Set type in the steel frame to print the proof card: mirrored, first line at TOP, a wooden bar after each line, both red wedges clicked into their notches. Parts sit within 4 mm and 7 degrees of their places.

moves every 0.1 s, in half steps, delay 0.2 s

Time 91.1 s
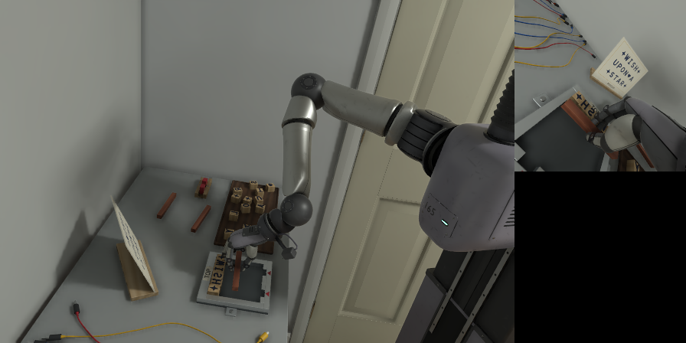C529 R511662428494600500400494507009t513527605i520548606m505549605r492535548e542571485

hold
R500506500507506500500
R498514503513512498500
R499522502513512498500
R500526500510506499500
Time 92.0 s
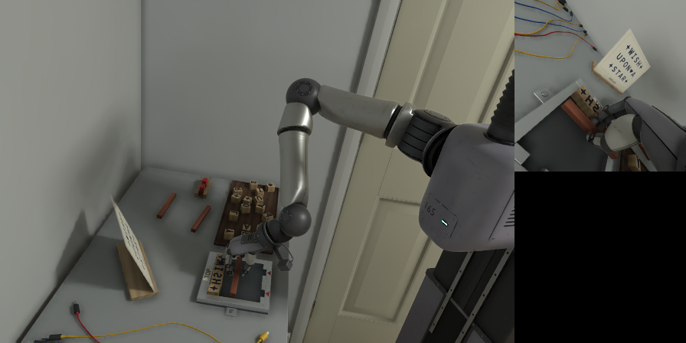C529 R511666428496600507401495512009t513527605i520548606m505549605r492535548e539573479

R503508499490500501500
R503510502490500501500
R502508501493500500500
R502506501t502508498i499496499m500497499r500501499
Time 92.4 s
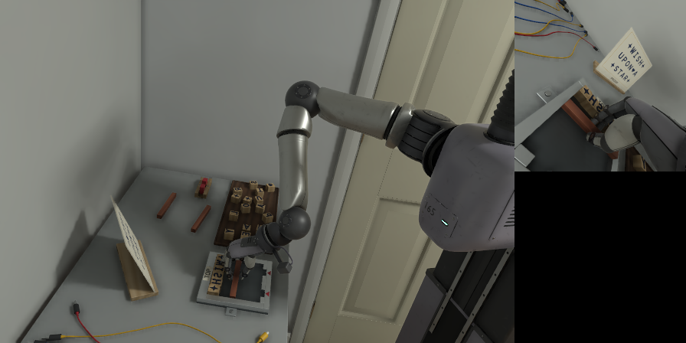C529 R511668428495600504401494512009t512527605i520548606m505549605r492535548e539575479

R501504498t501503500i500499500m500499500r500500499
Rt500499500i500501500m500501500r500499500
Rt499498500i500502500m500502500r500499501
R501496498501500503500t500501500i500499500m500499500r500500501
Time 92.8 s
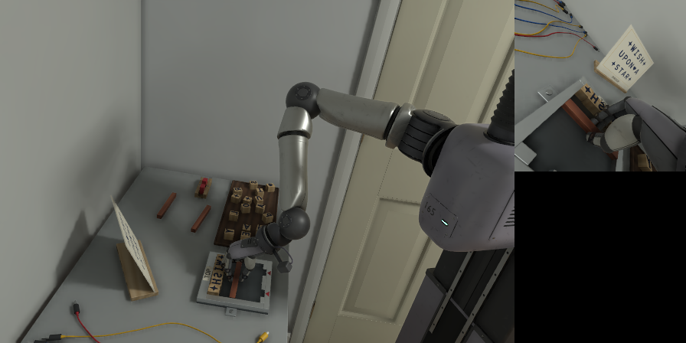C529 R511669428495600501401495513010t513527605i520549606m506550606r492536547e539576480

R501488498503494515500t500500499i500500499m500501500
R502480497503490530500t500497500i500503500m500503500
R504480498504490540500t500489499i501512499m500510499r500499503
R504484498503494541500t500496500i500506500m500503500r500499504e498530492
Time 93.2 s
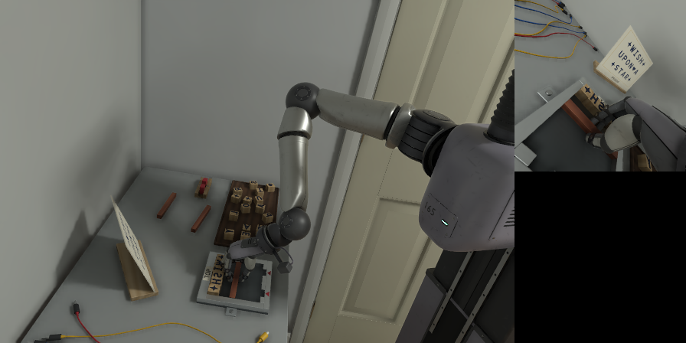C529 R511669428492600501401492512012t513526605i520550606m506551606r492535548e539576480

R502490497501498533500t500492500i499510500m500509500r500499505
R497496498501500522500t500499500i499503500m500503500r500499504
R485498498t500494500i499507500m500508500r500500503
R474500501t500499500i500501500m500502500r500500502
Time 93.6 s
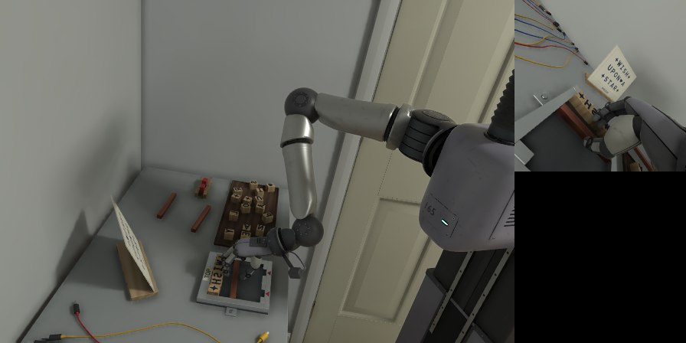C529 R511666428472596503404472507025t512519605i521558606m506557606r492534551e539579479

R467500501t500493500i500507500m500507500
R465500500t500498500i500502500m500502500
R467502501t500493500i500507500m500507500
R468500500t500498500i500502500m500502500
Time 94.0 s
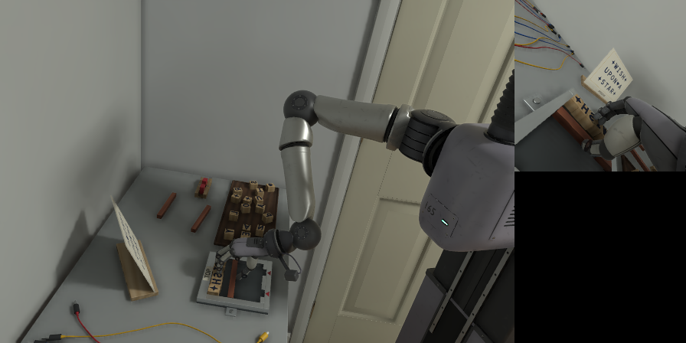C529 R507666428466594503406466507037t512515605i520564606m506564606r492534555e539580478

R474500501t500493500i500507500m500507500
R479500500
R488500500t501495500
R496500500
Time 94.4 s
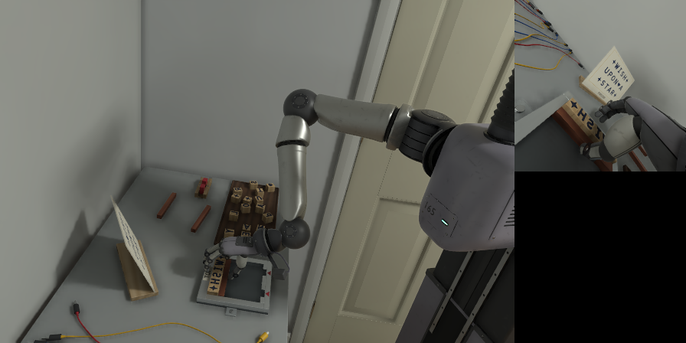C529 R501667428466594503406466507048t512509605i520570606m506570606r492534555e538579478

R505498499
R513498498
R513494498t500502500
R508490498
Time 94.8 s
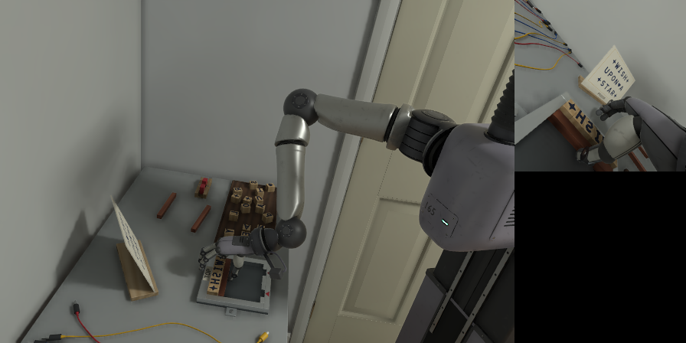C529 R500667429466594503406466507058t513503605i520574606m506574606r492534555e538579478

R503482499
R501478498
R501482498
hold
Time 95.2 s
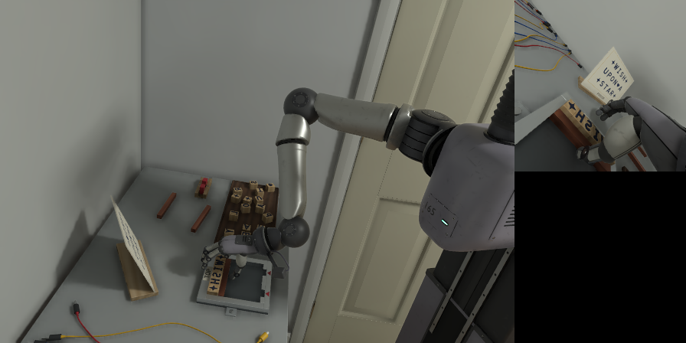C529 R501665428466594503406466507057t513504605i520574606m506574606r492534555e538578478

hold
hold
hold
R502490501500506500500t500508500i500494500m500491500
R504484505499514497500t500512500i500491500m500488500
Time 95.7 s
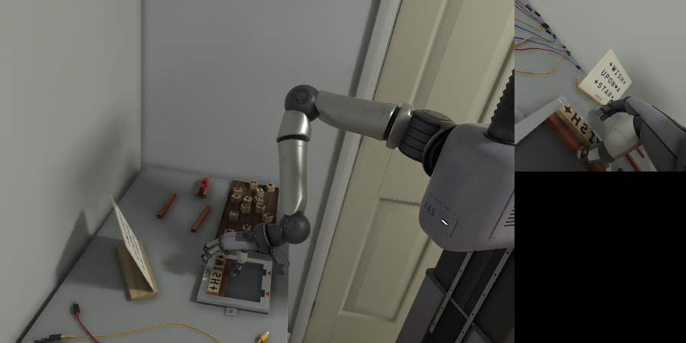C529 R501663428466594503406466507056t513504605i520574606m506574606r492534555e539577479

R505482512500526496500t500511500i500490500m500488500
R507486520499536495500t500505500m500494500
R511490529499540495500t500503500i500494500e503508506
R514492539498542492500t500500499i500497499m500498499
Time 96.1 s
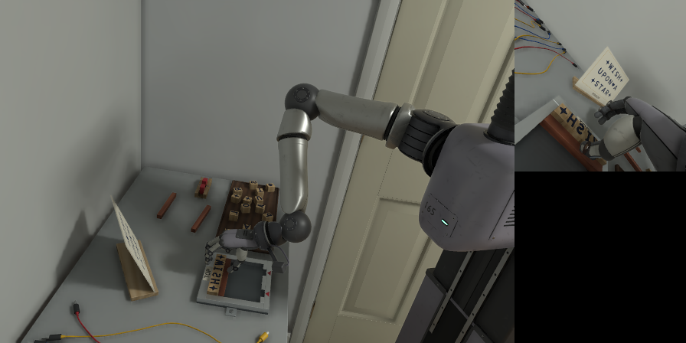C529 R501661429468595505407467514038t513514605i520566606m506563606r492534555e539576479

R516492544498544492500t500505499i500496499m500497499r500500499
R517492547498544492500t500502500i500499500m499500500r500500501
R517492547497544494500t500503500i500498500m500499500r500500501
R516492549497542494500t500500501i500501500m500501500r500500501
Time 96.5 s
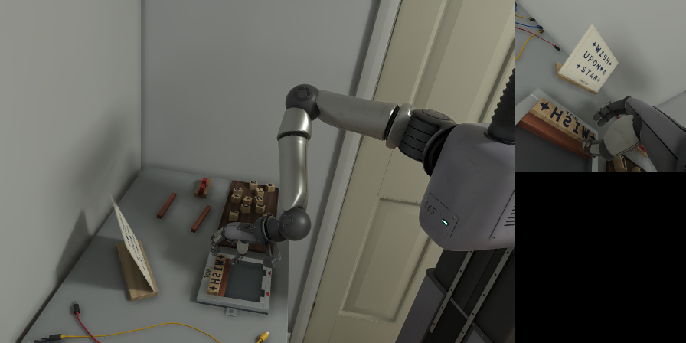C529 R503660436474596511412472537030t513517604i520560605m506559605r492534555e539577481

R516494549497542494500
R516494549495542493500i500501500
R517496550494542494500
R515498550494544494500
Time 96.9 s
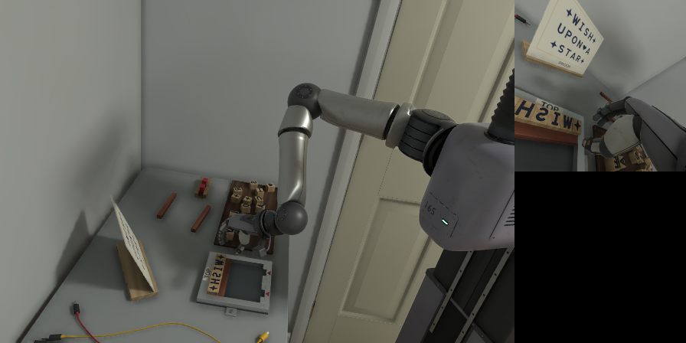C529 R506659444481597515423476559028t513519605i520560605m505560605r492534556e541577484

R515500550496544495500
R516500551496544495500
R517502550493542496500
R517502550493542496500
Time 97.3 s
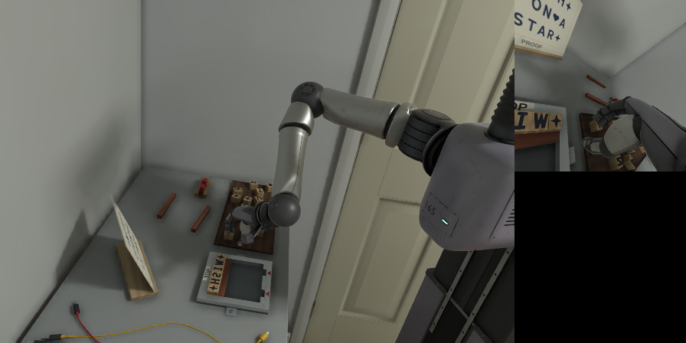C529 R509659452488598515437481576029t513518605i520560605m505560605r492534556e543577488

R517504550493542496500e522510529
R517504550493542496500
R516506551492544498500
R515506550494544499500
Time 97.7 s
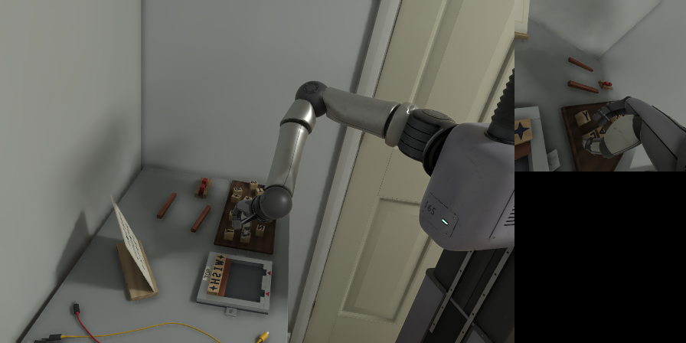C529 R512659461494599513458485590029t513518605i520560605m505560605r492534556e547578492

R513506545494542499500
R513506538494542499500
R511504529493538500500
R507502520495532501500
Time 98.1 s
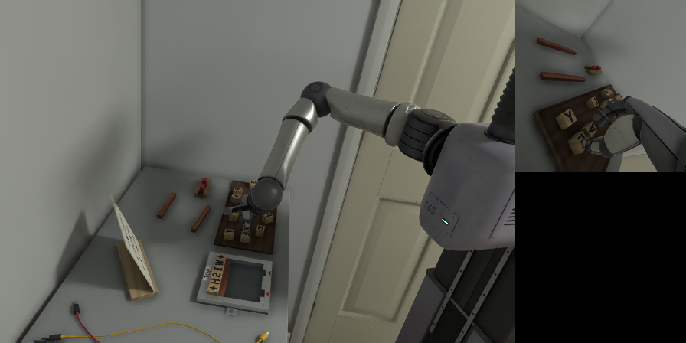C529 R514661470499599510482490598029t513518605i520560605m505560605r492534556e550579497

R505500512496522500500
R503500506498514499500
hold
R503498499500504500500
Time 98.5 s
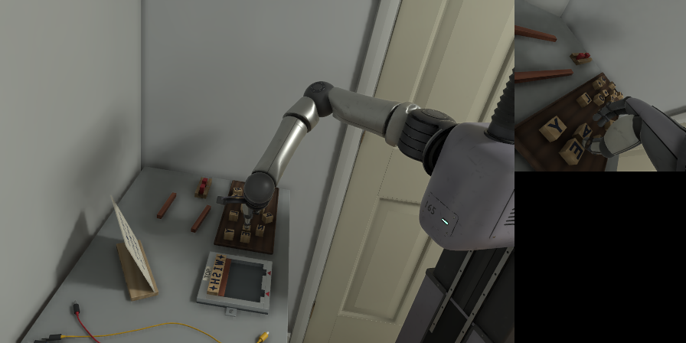C529 R516662475501600506505494600029t513518605i520560605m505560605r492534556e552579499

R501498498
hold
hold
R502508501499498502500
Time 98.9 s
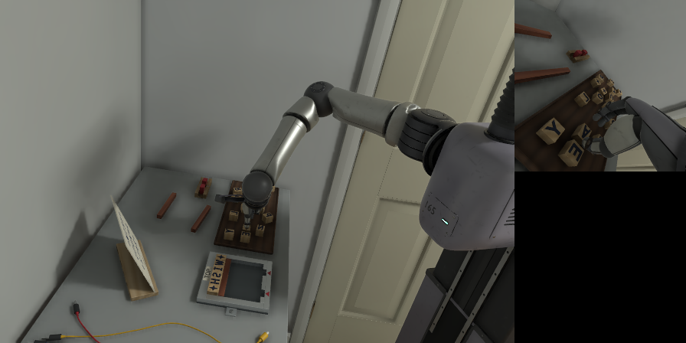C529 R516662475501600505509495599029t513518605i520560605m505560605r492534556e552579499

R501516505
R503522506
R502520504499500502500
R502514501
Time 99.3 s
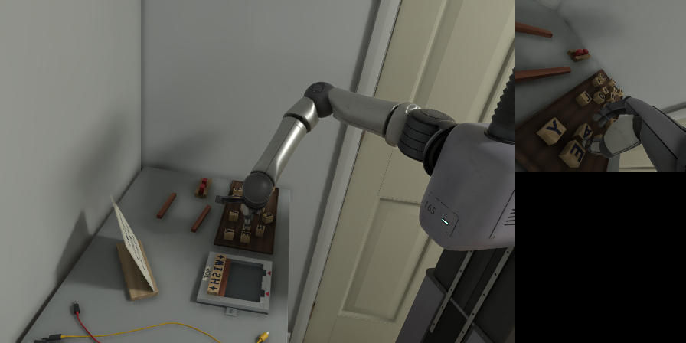C529 R516663476501600505508495600029t513518605i520560605m505560605r492534556e552579499

R502508501
R501504505
R501502510t500500499
R501502510
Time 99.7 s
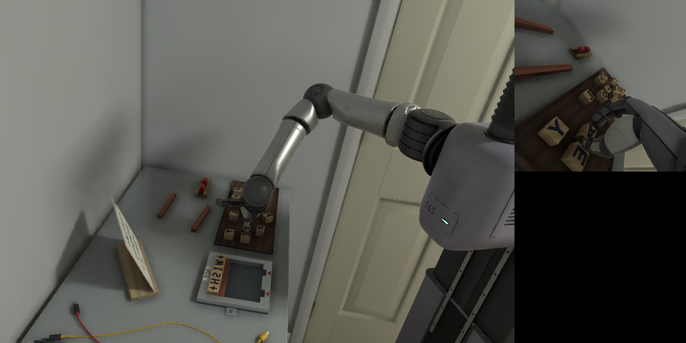C529 R516666477500600504508496600029t513518605i520560605m505560605r492534556e552580499

R500500507
R502496501
R501492494
R502490492
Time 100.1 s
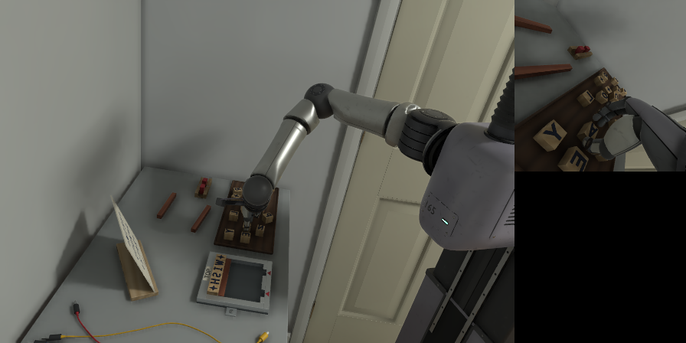C529 R516666478500600504508496600029t513518604i520560605m505560605r492534556e553580499

R500488493
R500492496501500498500
hold
hold
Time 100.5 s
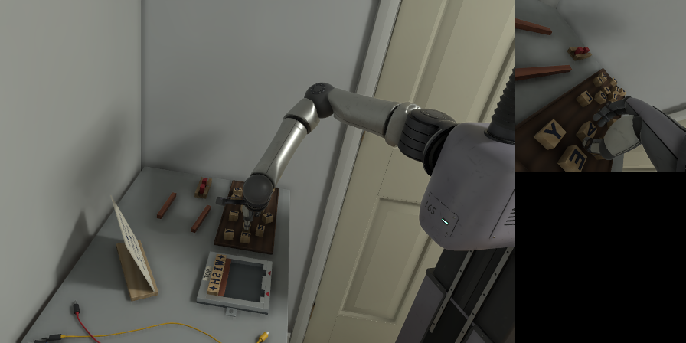C529 R516665477500600504508496600029t513518604i520560605m505560605r492534556e553580499

hold
R502504501502502501500
R502508501502504501500
R502514501
R502514501
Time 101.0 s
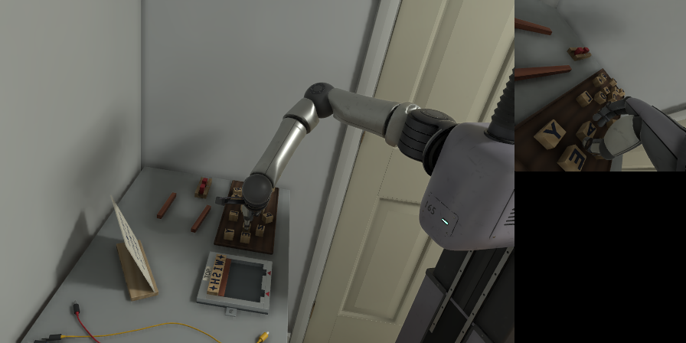C529 R516665477501600505509495600029t513518604i520560605m505560605r492534556e553580499

R503510499
hold
hold
Rt500503500i500496500m500496500
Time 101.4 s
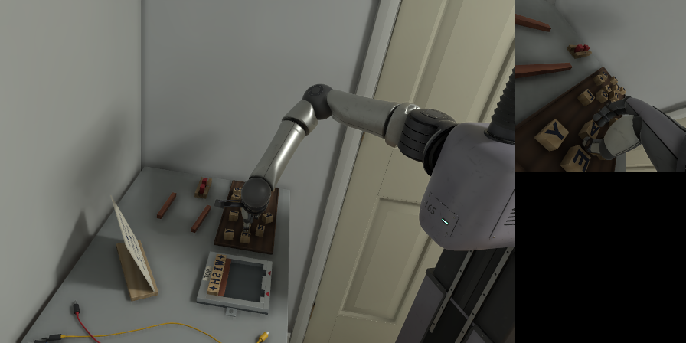C529 R516667478500600505510495599029t513518604i520560605m505560605r492534556e552581498

Rt500504500i500495500m500495500
Ri500495500
Rt500503500i500495500m500495500
Rt499500500i500499500m500499500
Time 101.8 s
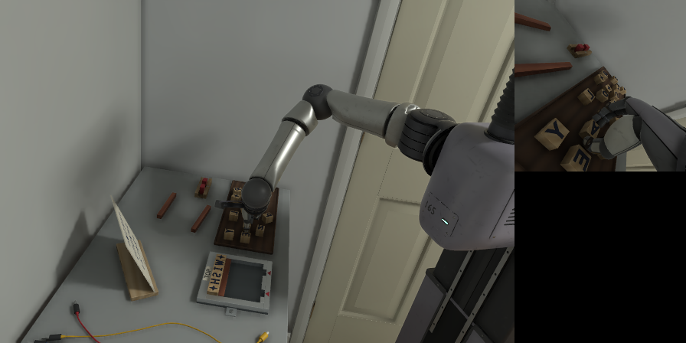C529 R517668478500600505510495599024t513520604i520557605m505557605r492534556e552581498

Rt500505499i500498499m500498499r500500499
Rt501509498i499497499m500498498r500500497
R500492500
R500484500i499496499m500496499
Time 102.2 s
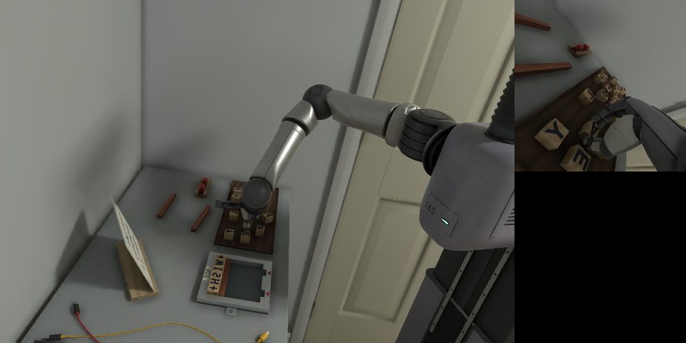C529 R517668478500600505510495599022t513520604i520555605m506555605r492534556e552581498

R501470498r500500498
R502460497r500500498
R500456493500506500500r500500498
R499460490500516500500
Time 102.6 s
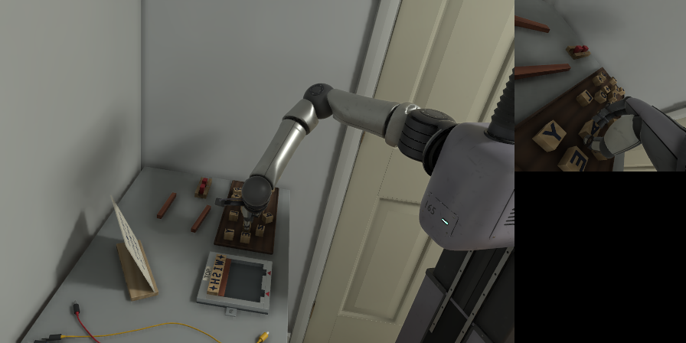C529 R517666478501600505510495599021t513522604i520555605m506555605r492534553e553580499

R499470478500528500500r500500498e490500489
R497482466500538500500
R496488451500542500500
R494490439500544500500r500501498
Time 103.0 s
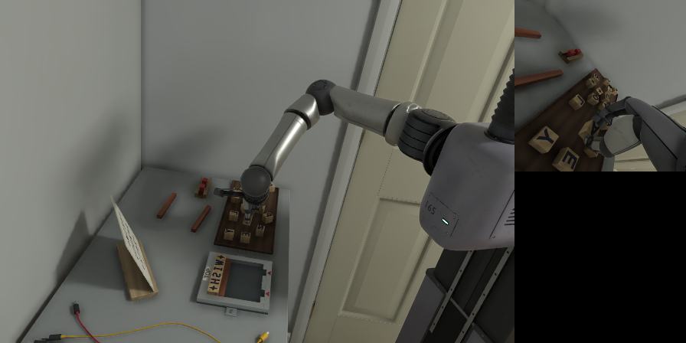C529 R516659476501600505518495598020t513522604i520555605m506555605r492534550e553578500

R493490429500546500500
R495490425500546500500
R494490423500546500500
R493492424500544500500m499496499r500501499e466502443
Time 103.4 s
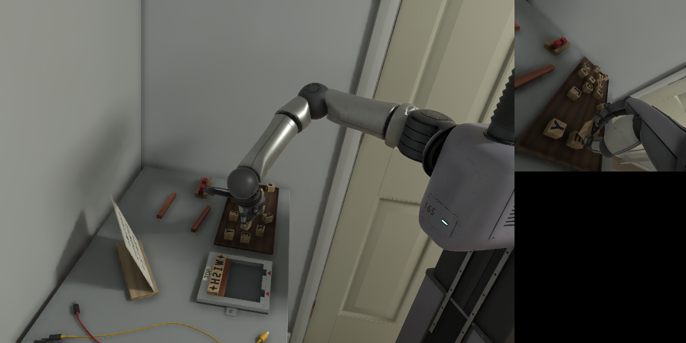C529 R515657467502600505543495590020t513522604i520555605m506555605r492535548e547579492

R493494424500544500500e469500442
R493496424500546500500
R494498423500546500500
R496500424500546500500
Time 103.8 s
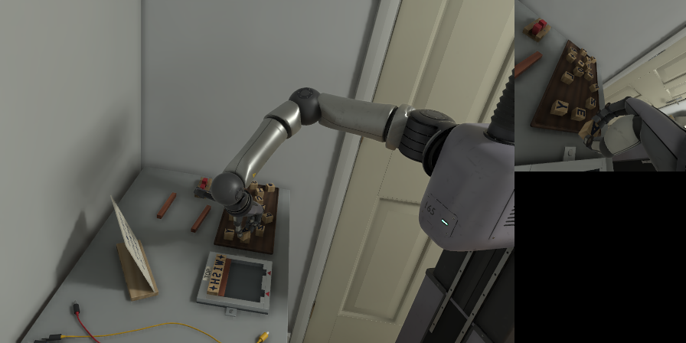C529 R514656456503600504563495578020t513522604i520555605m505555605r492536547e541580483

R496502424500544500500
R495504425500546500500
R495506425500546500500
R493508424500546500500
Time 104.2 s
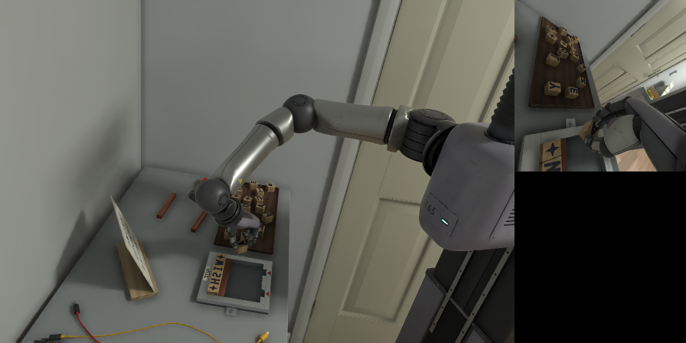C529 R513656441504600503583495555020t513522604i520555605m505555605r492536547e537582473

R493510424500544500500
R495510425500544500500
R496510432500546500500t499508498i500496499
R497508442499544502500
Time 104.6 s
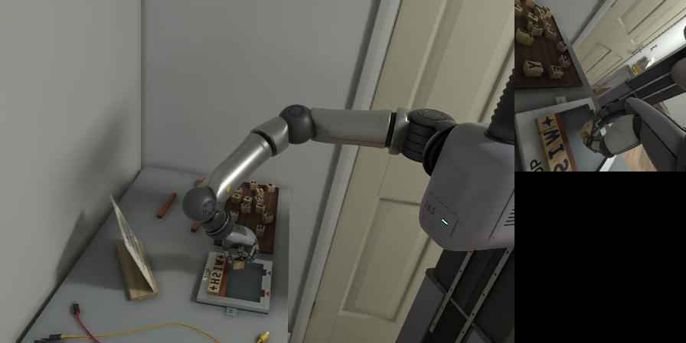C529 R512658430505600502594494534020t513522604i520555605m505555605r492536547e535585464

R498506457499540502500
R499504469499534502500
R500502479500524500500
R501500487500516500500
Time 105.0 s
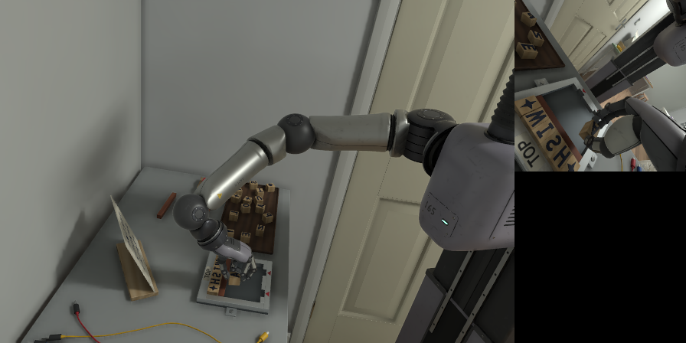C529 R510660418506600501600494505020t512522604i520555605m505555605r492536547e534588459

hold
hold
hold
R504506498499502502500
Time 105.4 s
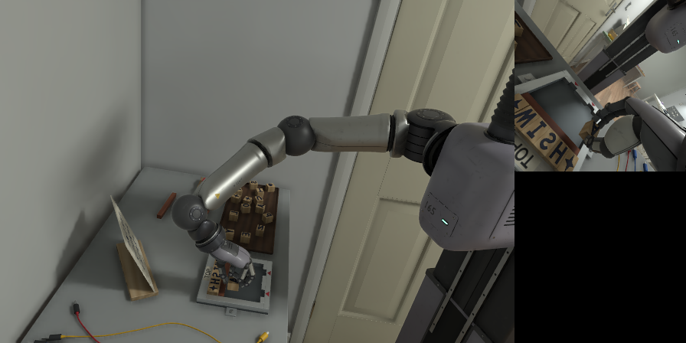C529 R510660415506600500600494493020t512522604i520555605m505555605r492536547e534589459

R505514496
R505524496499502502500t501508498m500496498
R502528497
R502528497
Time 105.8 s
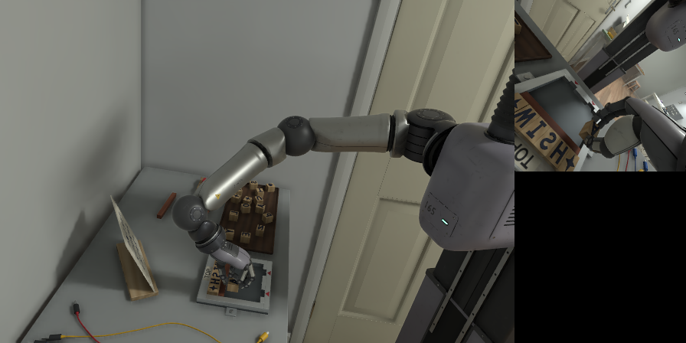C529 R510661415505600499600495492020t512522604i520555605m505555605r492536547e535590459

R500522496
R501516494
R502508492t501506499i500497499m500497499
R501504494t500502500i500499500m500499500
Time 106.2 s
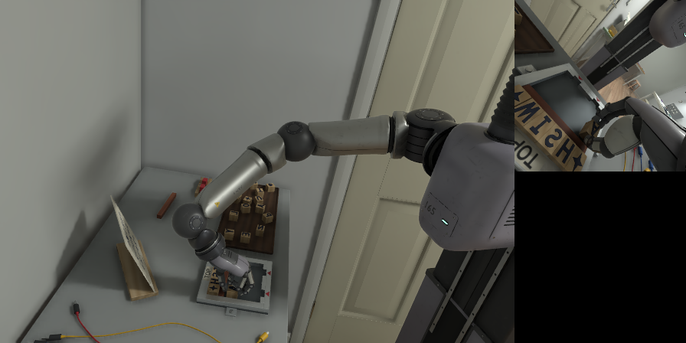C529 R510666415505600499600495492020t512522604i520555605m505555605r492536547e535592457

R502504497t499499500i500501500m500501500
Rt499498500i500502500m500502500
R501502498t499497500i500502500m500502500
R501498498
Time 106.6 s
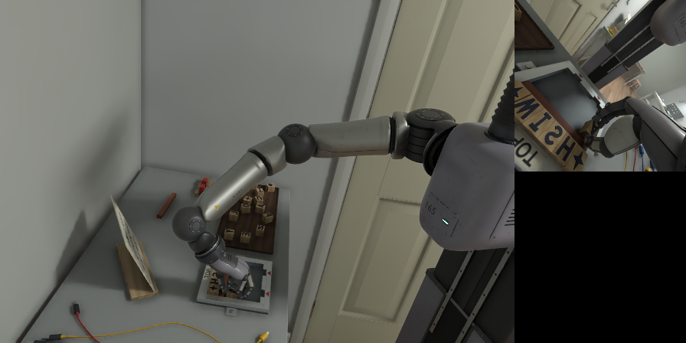C529 R510667414505600499600495492022t513522604i520556605m505556605r492536547e535593456

R501492498
R501482498t498497501
R503474499i500502500m500502500r500500501
R504470505t500499500r500499504
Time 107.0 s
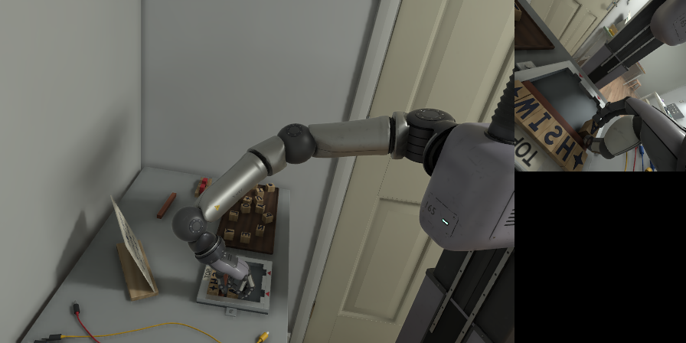C529 R510667414505600499600495492025t513520604i520558605m505558605r492536547e535593456

R506472513503496499500r500498505
R509476533504492500500r500498506
R513484556507490500500
R518488585507488500500r500500503
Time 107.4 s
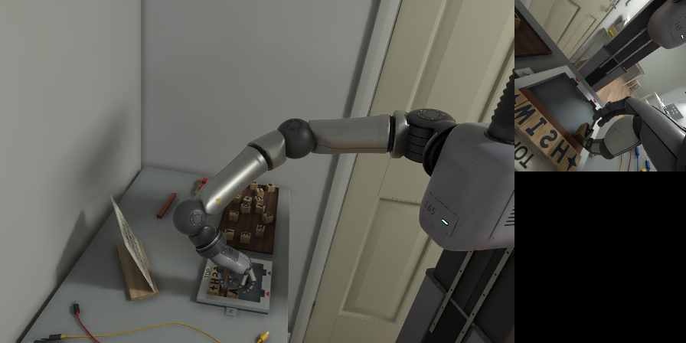C529 R511662415505600500600495492029t512518604i520560605m505560605r492535550e535590458

R522488605507488500500r500500502
R527488620507488500500
R528488626507488500500e532482595
R528488630507488500500e539484595
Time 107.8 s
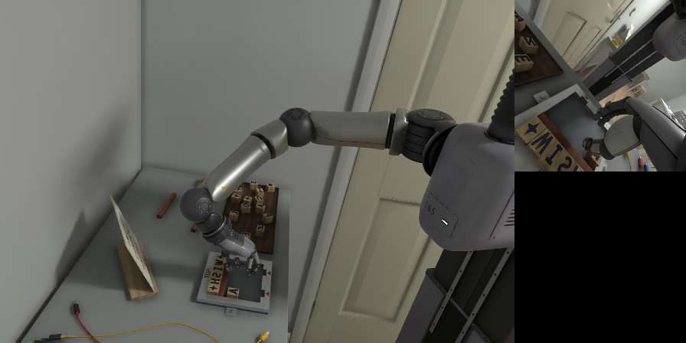C529 R513660428505600504600495499029t512518604i520560605m505560605r492534555e536587468

R528490630507488500500
R528492630507488500500
R528494630507488500500
R528496630507488500500
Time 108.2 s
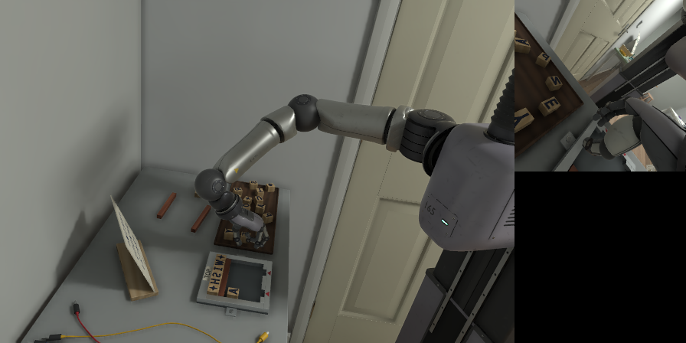C529 R517658450504600508600495506029t512518604i520560605m505560605r492534555e542583485

R528496630506488501500
R528498630508488502500
R528500630508488502500
R528504630509488501500
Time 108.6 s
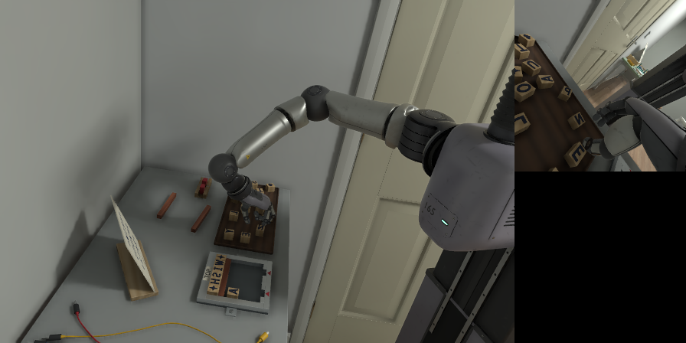C529 R522658473503599512599495513029t512518604i520560605m505560605r492534555e551581497

R526506629507486500500
R527508632507488500500
R527508632508488502500
R528508630508488502500
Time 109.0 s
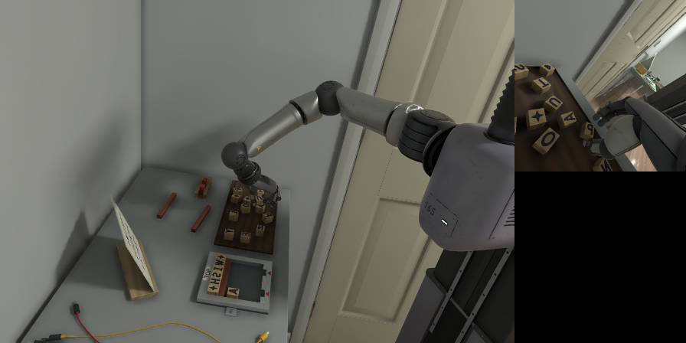C529 R526658496502599516598495520029t512518604i520560605m505560605r492534555e561579506

R527510627508488502500
R525510615508486502500
R520510600508488502500
R516506575506488501500
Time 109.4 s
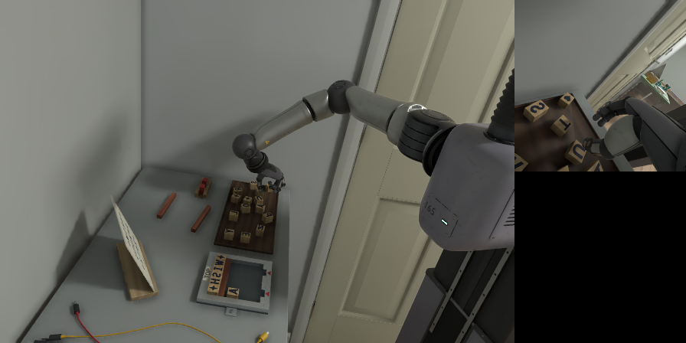C529 R531660519499598520596495526029t512518604i520560605m505560605r492534555e570580512

R513504554506490501500
R507502532
R504500516503496502500
R503498506
